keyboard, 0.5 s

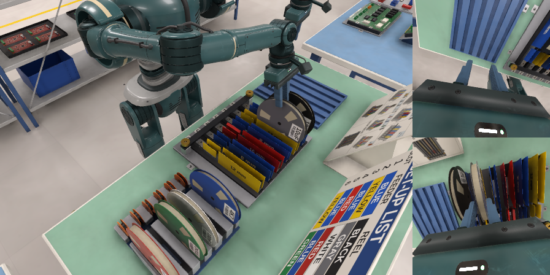R 237 570 645, 19 97 -17, -68 0 -73, 24. L 320 538 945, 1 100 0, -60 1 -80, 40. Base. Camera 757, 1 76 65, 100 -1 0

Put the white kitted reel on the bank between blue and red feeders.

R> a54 r31 s64
